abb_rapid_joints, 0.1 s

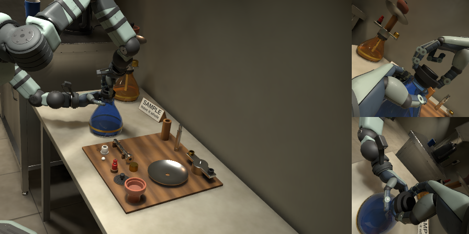R joints 123 -1 -36 110 -63 4 -57, 468 -238 171, 1 0 -100, 65 76 0, 50, tips 13 7 105, 20 69 105, 6 70 105, -9 36 47. L joints 56 -6 53 57 -49 15 -14, 474 -239 126, -2 -100 1, -100 2 -1, 46, tips 15 -5 105, 16 -62 105, 5 -65 105, -9 -72 102. Torso joints 726. Base. Camera -751 -937 834, 84 28 -46, 39 -91 15
T_ROB_R: MoveAbsJ [123.0,-1.3,-36.2,110.3,-63.3,4.0,-57.4], vmax, fine, tool0;
T_ROB_R: g_MoveTo 49.6;
T_ROB_R: Set_thumb [12.7,7.2,104.8];
T_ROB_R: Set_index [19.6,68.9,105.2];
T_ROB_R: Set_middle [5.5,69.8,105.0];
T_ROB_R: Set_ring [-8.7,36.0,46.6];
T_ROB_L: MoveAbsJ [56.5,-6.3,52.9,57.3,-48.5,15.4,-13.6], vmax, fine, tool0;
T_ROB_L: g_MoveTo 45.8;
T_ROB_L: Set_thumb [14.9,-5.2,104.5];
T_ROB_L: Set_index [16.2,-62.2,105.1];
T_ROB_L: Set_middle [4.6,-65.0,105.0];
T_ROB_L: Set_ring [-9.3,-72.2,101.7];
Set_torso [726.1];
Set_base [0.0,0.0,0.0];

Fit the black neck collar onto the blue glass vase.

T_ROB_R: MoveAbsJ [122.9,-1.2,-36.2,110.0,-63.3,3.8,-57.2], vmax, fine, tool0;
T_ROB_R: g_MoveTo 34.5;
T_ROB_R: Set_thumb [15.9,48.9,92.2];
T_ROB_R: Set_index [17.7,45.7,100.2];
T_ROB_R: Set_middle [4.3,48.1,98.9];
T_ROB_R: Set_ring [-8.7,36.0,46.5];
T_ROB_L: MoveAbsJ [56.3,-6.2,52.9,56.8,-47.6,15.5,-13.1], vmax, fine, tool0;
T_ROB_L: g_MoveTo 31.0;
T_ROB_L: Set_thumb [13.9,-49.2,91.5];
T_ROB_L: Set_index [16.4,-38.5,97.9];
T_ROB_L: Set_middle [3.6,-52.9,101.2];
T_ROB_L: Set_ring [-9.9,-67.7,101.3];
Set_base [0.0,0.2,0.0];
